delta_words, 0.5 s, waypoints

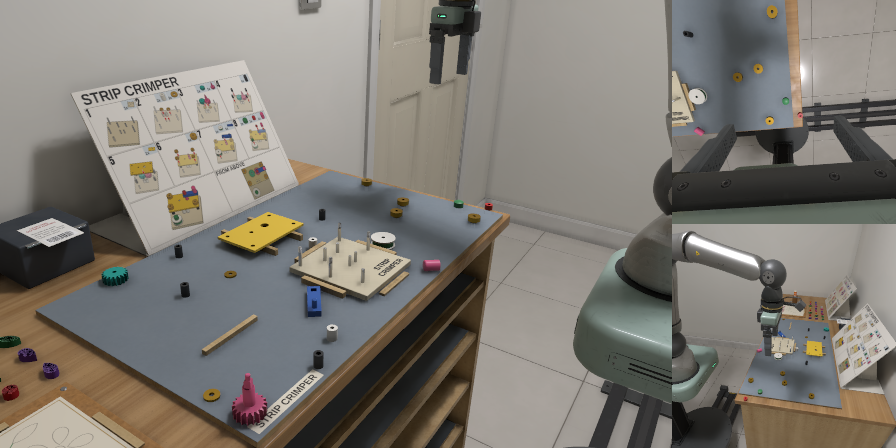R 221 208 1131, 0 100 0, 57 0 82, 110. Base. Camera 486, 1 43 90, 100 -1 0

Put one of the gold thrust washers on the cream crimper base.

R left 1 near 1 tipaway 0 B500598499
